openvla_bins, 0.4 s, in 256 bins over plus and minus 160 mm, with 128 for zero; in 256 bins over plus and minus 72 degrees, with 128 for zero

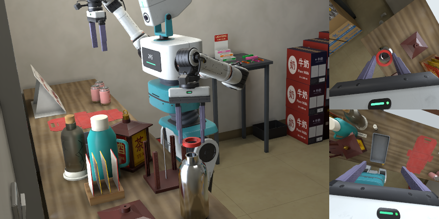R -305 -296 1952, 7 95 31, -45 -24 86, 128. L 86 95 1325, 5 99 10, -99 4 11, 58. Base. Camera 783, -7 -95 -31

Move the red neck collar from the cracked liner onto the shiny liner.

128 128 128 128 128 128 255 129 154 136 128 128 128 96 128 128 128
